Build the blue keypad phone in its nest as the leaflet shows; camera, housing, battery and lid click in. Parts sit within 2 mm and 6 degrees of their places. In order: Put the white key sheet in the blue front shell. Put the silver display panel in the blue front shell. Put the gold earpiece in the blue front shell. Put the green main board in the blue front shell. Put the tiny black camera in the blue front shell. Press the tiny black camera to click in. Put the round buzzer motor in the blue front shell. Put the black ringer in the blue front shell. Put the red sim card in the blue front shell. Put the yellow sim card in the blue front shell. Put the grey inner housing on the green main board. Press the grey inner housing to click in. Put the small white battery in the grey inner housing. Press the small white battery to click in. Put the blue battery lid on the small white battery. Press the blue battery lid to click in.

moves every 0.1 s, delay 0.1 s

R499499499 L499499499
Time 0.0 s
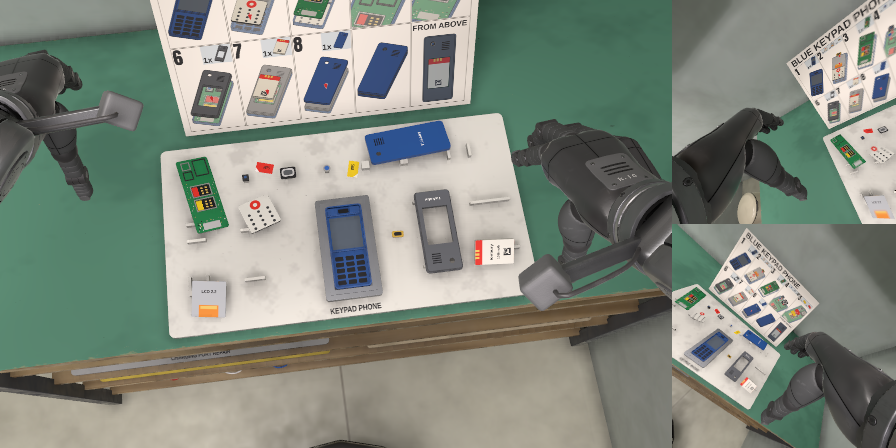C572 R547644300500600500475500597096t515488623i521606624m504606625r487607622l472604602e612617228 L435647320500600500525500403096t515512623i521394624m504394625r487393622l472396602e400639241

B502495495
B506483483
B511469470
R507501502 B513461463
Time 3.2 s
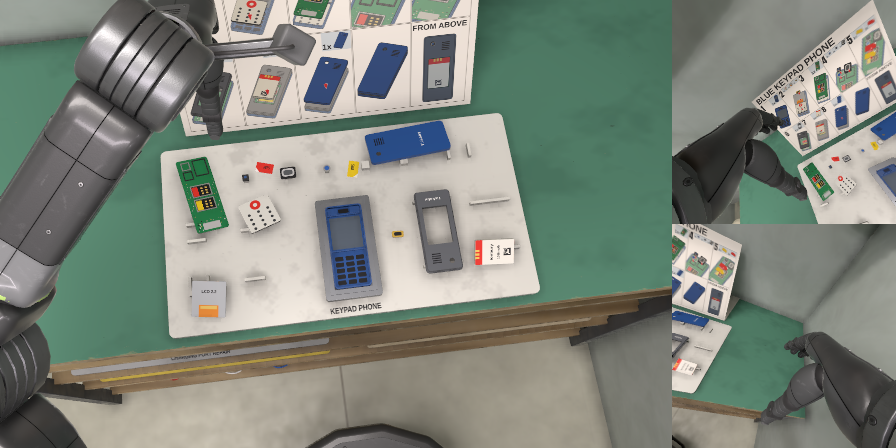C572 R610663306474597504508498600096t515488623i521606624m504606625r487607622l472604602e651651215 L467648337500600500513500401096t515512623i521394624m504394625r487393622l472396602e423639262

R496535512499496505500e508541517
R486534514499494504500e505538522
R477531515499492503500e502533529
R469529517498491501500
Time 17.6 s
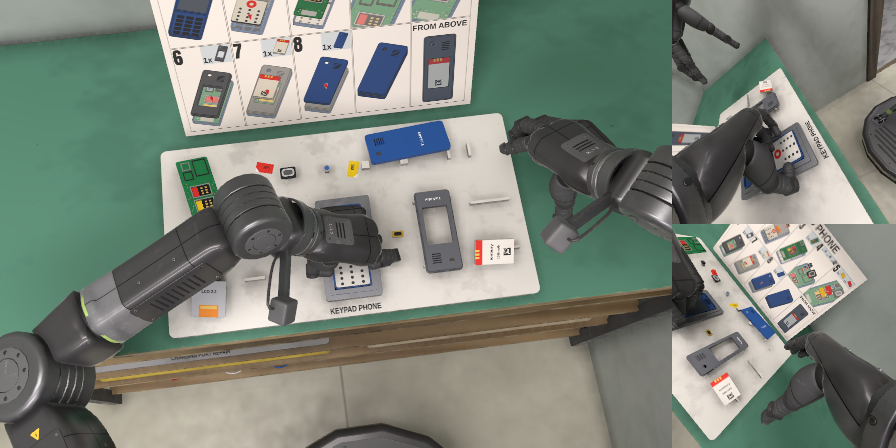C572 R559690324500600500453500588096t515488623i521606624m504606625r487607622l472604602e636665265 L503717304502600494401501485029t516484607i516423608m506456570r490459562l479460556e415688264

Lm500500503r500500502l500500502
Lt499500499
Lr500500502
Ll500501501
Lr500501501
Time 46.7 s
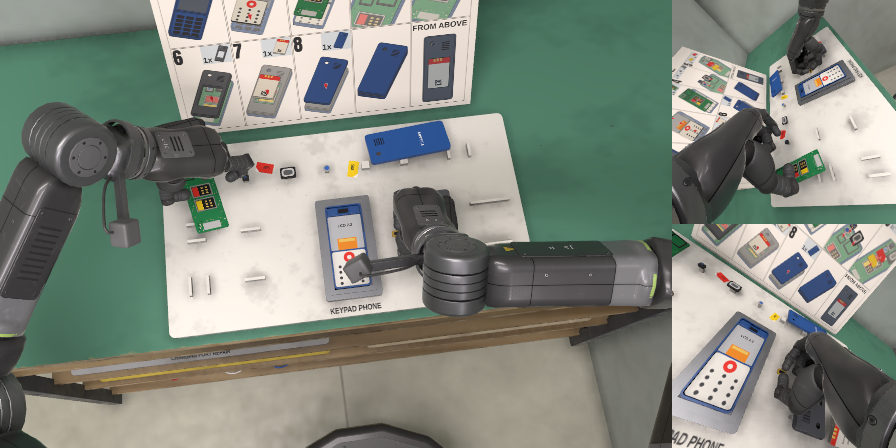C572 R520721317491600500493499600000t518536607i519556608m506543574r490540566l479539559e606675288 L457701326500600500408501461030t516484607i516422608m506457574r490460566l478461559e402677254

Rr500500497
R500499499t500503499i500497499m500500497r500500497l500500497
Rm500500497r500500497
Rm500500497r500500497l500500498
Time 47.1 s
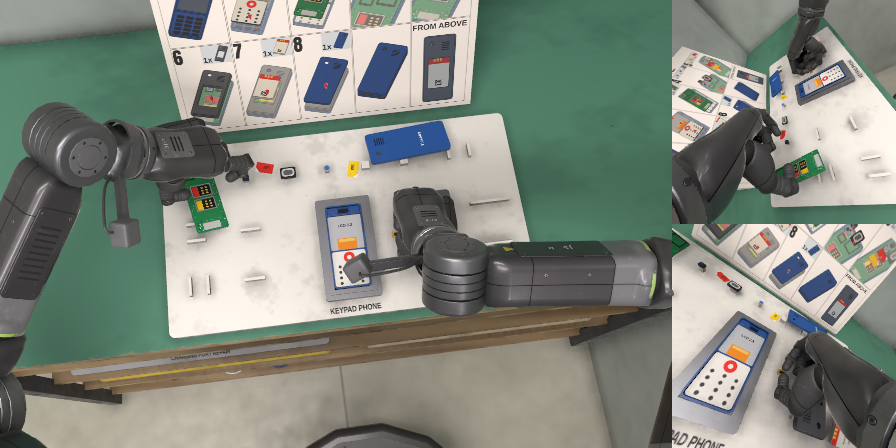C572 R520722317491600500493500600000t517536606i519556607m506544571r490540563l479539557e606675288 L457701326500600500408501461030t516484607i516422608m506457574r490460566l478461559e402677254

Rm500500497r500501498l500501498
Rm500500497r500501498
R500498499
R500497499
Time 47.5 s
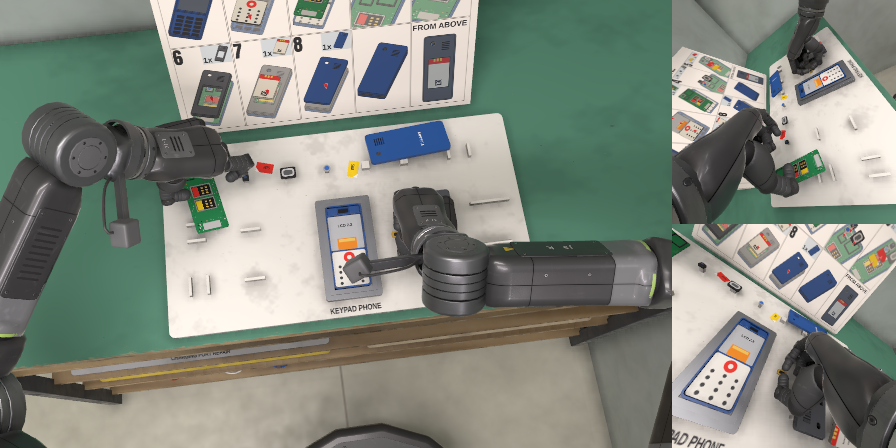C572 R520722317491600500493500600000t517536606i519556608m506544567r491541560l479540554e606675288 L457701326500600500408501461030t516484607i516422608m506457574r490460566l478461559e402677254

R501495499
R501493499
R499491500
R495489501
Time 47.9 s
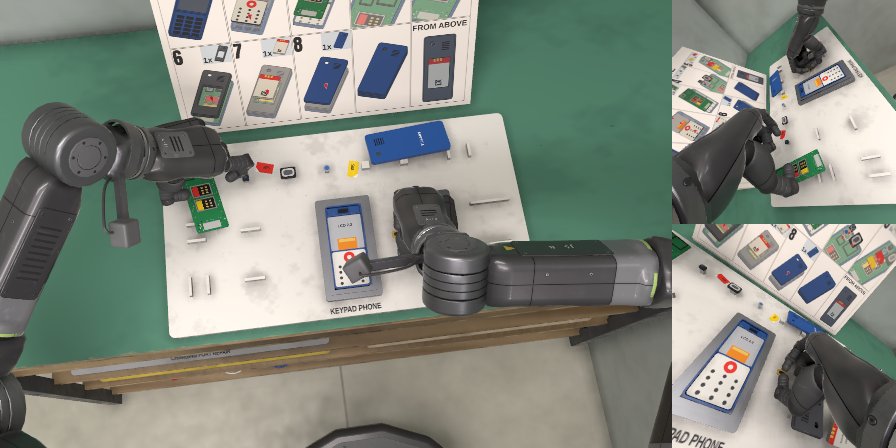C572 R520720317491600500493500600000t517536606i519556608m506544566r491541560l479540554e606674288 L457701326500600500408501461030t516484607i516422608m506457574r490460566l478461559e402677254

R487489505500499500500
R476489510501498500500
R468489513501497500500
R465491514500497500500
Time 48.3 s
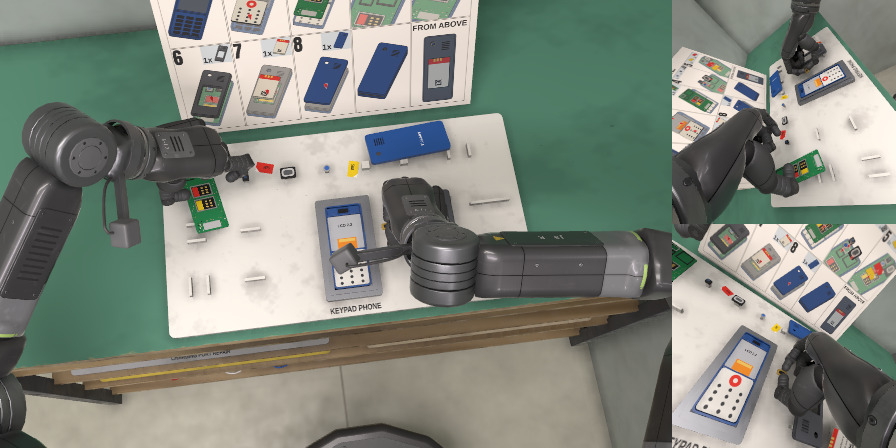C572 R513716320491600500491499600000t517536606i519556608m506544566r491541560l479540554e597673292 L457701326500600500408500461030t516484607i516422608m506457574r490460566l478461559e402677254

R470494512500497500500e471495508
R479498508
R489500504
R497502501
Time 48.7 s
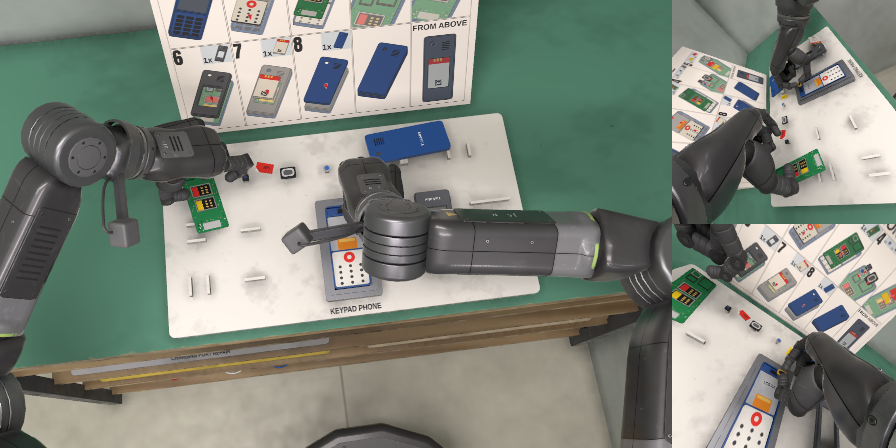C572 R501714325492600499487500599000t517536606i519556608m506544566r491541560l479540554e588671294 L457701326500600500408501461030t516484607i516422608m506457574r490460566l478461559e402677254

R500502500
R501501499
hold
hold
